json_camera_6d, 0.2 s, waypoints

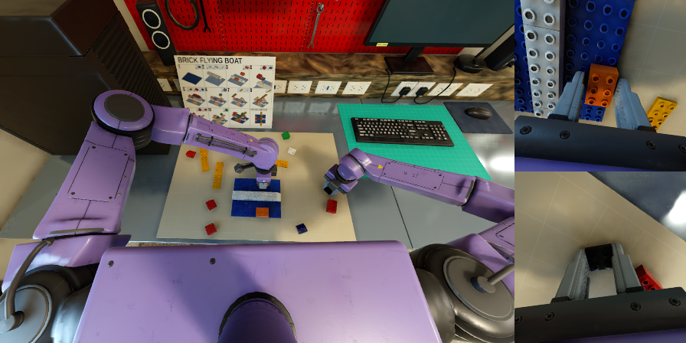R 296 71 703, 0 45 89, 65 68 -35, 31. L 24 37 706, 0 45 89, 4 -89 45, 41. Base. Head -1 63. Camera 684, 0 -45 -89
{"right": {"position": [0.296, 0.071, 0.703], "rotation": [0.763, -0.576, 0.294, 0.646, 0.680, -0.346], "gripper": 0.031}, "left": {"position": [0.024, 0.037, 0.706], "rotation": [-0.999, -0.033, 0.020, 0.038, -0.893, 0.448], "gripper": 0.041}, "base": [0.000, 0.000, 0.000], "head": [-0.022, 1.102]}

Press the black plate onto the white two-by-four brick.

{"right": {"position": [0.296, 0.071, 0.703], "rotation": [0.764, -0.575, 0.293, 0.646, 0.680, -0.346], "gripper": 0.000}, "left": {"position": [0.024, 0.037, 0.706], "rotation": [-0.999, -0.031, 0.021, 0.037, -0.892, 0.450], "gripper": 0.040}, "base": [0.000, 0.000, 0.000], "head": [-0.022, 1.100]}
